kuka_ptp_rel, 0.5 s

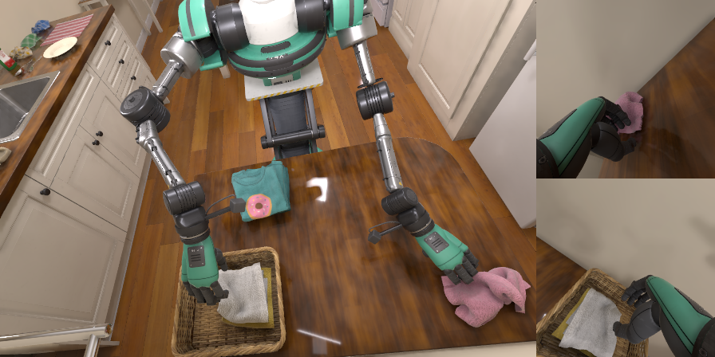R joints 87 35 -79 68 57 -59 39, 702 -203 964, 5 0 -100, 100 -1 5, 40, tips 15 19 124, 21 75 126, 4 74 125, -13 75 122, -28 77 110. L joints 43 10 -16 55 -34 -49 41, 710 331 806, 24 43 -87, -89 -27 -38, 24, tips 15 -28 124, 21 -66 125, 4 -68 125, -13 -67 122, -28 -70 110. Torso joints 262. Base. Camera 853 16 1556, -56 -13 -82, 7 98 -20

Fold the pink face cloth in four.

R: GRIP(40.0)
L: PTP_REL {A1 1.04, A2 -0.26, A3 -0.03, A4 -1.97, A5 0.59, A6 -0.05, A7 -0.92}
L: GRIP(25.3)
